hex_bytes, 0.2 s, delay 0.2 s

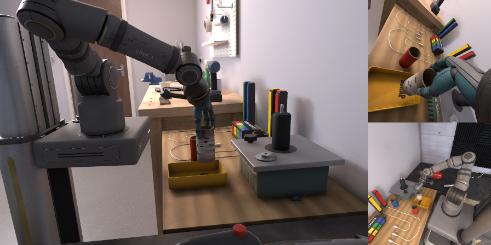R 49 213 738, 0 100 0, 49 0 87, 47, tips 13 9 105, 18 69 105, 4 69 105. Base. Camera 365, -1 24 97, 100 5 0

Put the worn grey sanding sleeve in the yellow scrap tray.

8008008008008008009A1800800800800800800800800800800800800
